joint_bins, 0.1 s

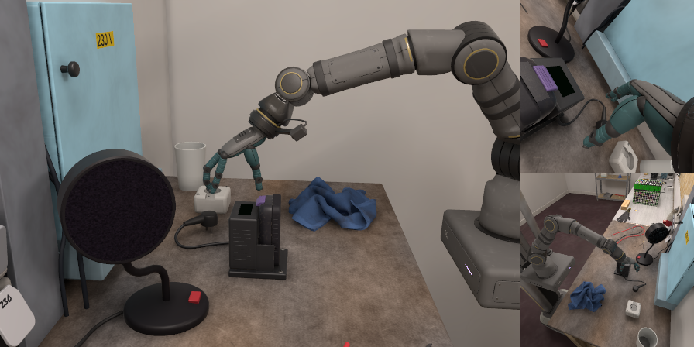R joints -34 35 -37 81 42 36 -37, 624 102 123, 6 -4 -100, 95 31 4, 80, tips 12 -8 104, 18 83 106, 3 87 105. Torso joints 533. Camera 506 999 447, 7 -95 -31, -100 -8 1

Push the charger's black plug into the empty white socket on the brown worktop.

123 142 113 119 126 134 160 245 128 129 128 128 128 128 128 128 128 128
